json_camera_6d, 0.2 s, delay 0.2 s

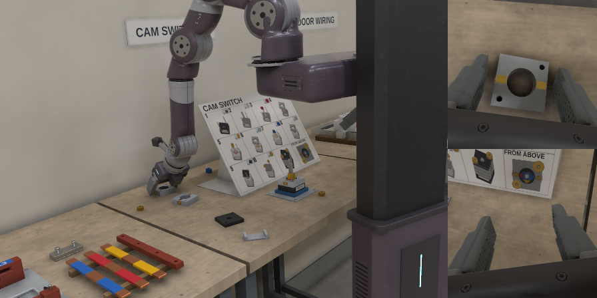R 399 -87 1448, -63 62 46, 38 -27 89, 66. L -191 116 1391, -36 57 74, 81 -21 55, 76. Base. Camera 466, -8 -96 -25
{"right": {"position": [0.399, -0.087, 1.448], "rotation": [-0.674, -0.736, 0.066, 0.377, -0.267, 0.887], "gripper": 0.066}, "left": {"position": [-0.191, 0.116, 1.391], "rotation": [-0.472, -0.795, 0.381, 0.806, -0.215, 0.552], "gripper": 0.076}, "base": [0.000, 0.000, 0.000]}

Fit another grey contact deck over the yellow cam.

{"right": {"position": [0.399, -0.087, 1.448], "rotation": [-0.674, -0.736, 0.065, 0.377, -0.267, 0.887], "gripper": 0.066}, "left": {"position": [-0.191, 0.116, 1.390], "rotation": [-0.473, -0.797, 0.375, 0.806, -0.219, 0.550], "gripper": 0.045}, "base": [0.000, 0.000, 0.000]}
